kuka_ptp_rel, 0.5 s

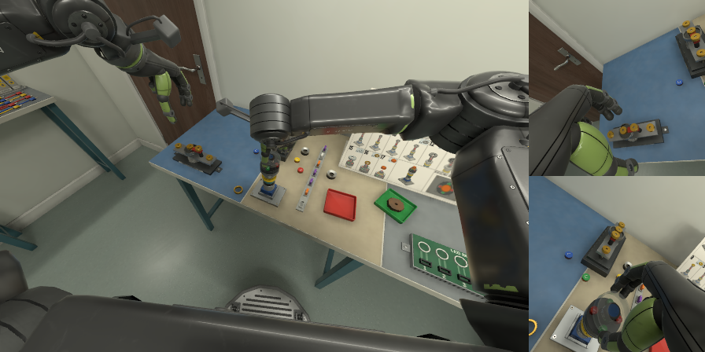R joints 103 13 -95 107 -115 93 -63, 465 29 191, 5 13 -99, 94 -33 1, 53, tips 15 13 124, 24 80 125, 6 81 126, -10 43 56, -22 42 51. L joints 132 59 -109 111 -93 75 -129, 481 259 313, 0 0 -100, -100 1 0, 63, tips 15 -7 125, 24 -85 126, 6 -86 126, -10 -41 66, -22 -39 60. Torso joints 431. Base. Head 6 50. Camera 99 9 544, 63 6 -77, 10 -99 0

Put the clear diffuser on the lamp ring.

R: PTP_REL {A1 0.53, A2 -3.06, A3 -1.07, A4 -3.58, A5 2.13, A6 2.18, A7 -2.87}
R: GRIP(38.0)
L: PTP_REL {A1 0.02, A2 -0.04, A3 0.01, A4 0.03, A5 0.00, A6 0.03, A7 0.06}
L: GRIP(63.2)
